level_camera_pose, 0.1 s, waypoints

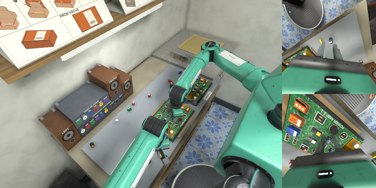R 160 815 563, 0 100 0, 12 0 -99, 30. L 27 699 297, 0 100 0, -98 0 -18, 29. Base. Camera 867, -3 73 68, 100 4 0
R540704391500600500512500401030 L507675324500600500402500482029 B500500500

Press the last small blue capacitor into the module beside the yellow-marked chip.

hold
